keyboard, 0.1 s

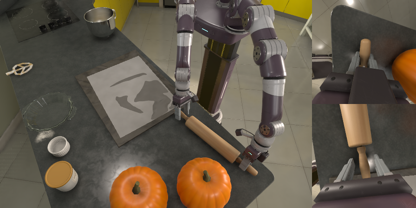R 99 845 582, 2 93 -36, -71 -24 -66, 58. L 350 849 311, -20 95 -26, -78 -31 -55, 27. Camera 880, -3 79 61, 100 4 0

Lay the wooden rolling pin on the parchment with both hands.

R> f2 s1 L> x27
